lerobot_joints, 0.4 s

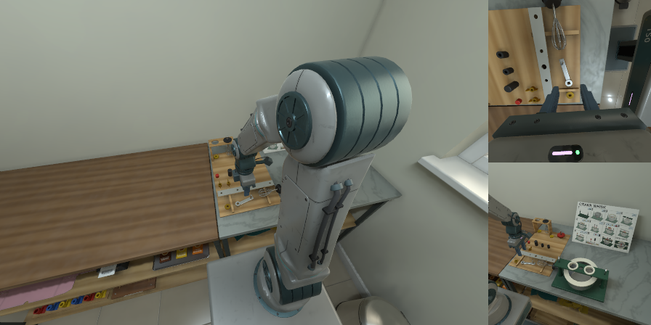R joints 3 5 9 136 -2 39 95, 382 31 139, 1 0 -100, -100 -4 -1, 41. Torso joints 534. Base. Head -14 46. Camera 2 130 696, 68 -17 -72, -25 -97 0
{"j1.pos": 2.6, "j2.pos": 5.1, "j3.pos": 8.6, "j4.pos": 135.6, "j5.pos": -1.6, "j6.pos": 39.1, "j7.pos": 95.0, "grip.pos": 37, "t1.pos": 533.6, "forward.pos": 0.0, "left.pos": 0.0, "turn_left.pos": 0.0, "pan.pos": -14.2, "tilt.pos": 45.8}

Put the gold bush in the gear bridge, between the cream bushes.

{"j1.pos": -8.3, "j2.pos": 16.2, "j3.pos": 10.7, "j4.pos": 136.1, "j5.pos": -6.3, "j6.pos": 27.3, "j7.pos": 115.0, "grip.pos": 37, "t1.pos": 533.6, "forward.pos": 0.1, "left.pos": 0.0, "turn_left.pos": 0.0, "pan.pos": -14.2, "tilt.pos": 45.7}
